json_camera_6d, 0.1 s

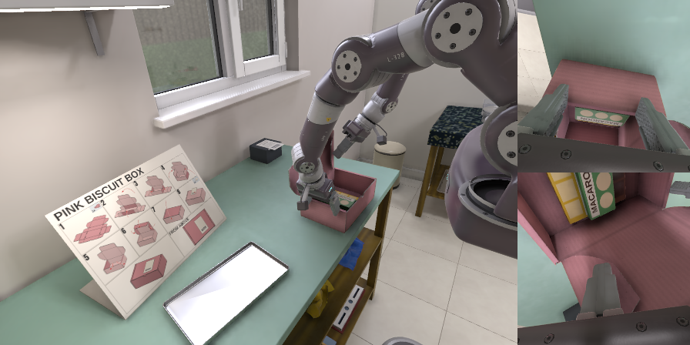R 280 -66 992, -54 72 44, -62 2 -78, 0. L 195 101 867, 35 62 70, -76 -25 60, 86. Base. Camera 600, -8 -88 -47
{"right": {"position": [0.280, -0.066, 0.992], "rotation": [0.571, 0.695, -0.437, -0.620, 0.016, -0.784], "gripper": 0.000}, "left": {"position": [0.195, 0.101, 0.867], "rotation": [-0.549, 0.742, -0.384, -0.761, -0.254, 0.598], "gripper": 0.086}, "base": [0.000, 0.000, 0.000]}

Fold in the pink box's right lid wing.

{"right": {"position": [0.256, -0.066, 1.002], "rotation": [0.572, 0.694, -0.438, -0.618, 0.013, -0.786], "gripper": 0.000}, "left": {"position": [0.197, 0.107, 0.869], "rotation": [-0.552, 0.736, -0.392, -0.758, -0.247, 0.603], "gripper": 0.086}, "base": [0.000, 0.000, 0.000]}
